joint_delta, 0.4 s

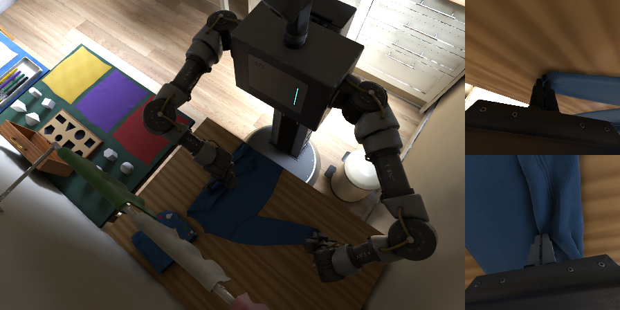R joints 89 -1 -117 100 -63 -5 10, 426 -19 806, 0 0 -100, -1 -100 0, 2. L joints 87 51 -123 93 -66 24 -23, 383 389 797, -43 -24 -87, 47 -88 1, 3. Torso joints 733. Base. Camera 618 267 1949, -25 -28 -93, -60 79 -8

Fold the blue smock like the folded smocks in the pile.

R502480507484494510506502 L498499499499502498500502 B500500500
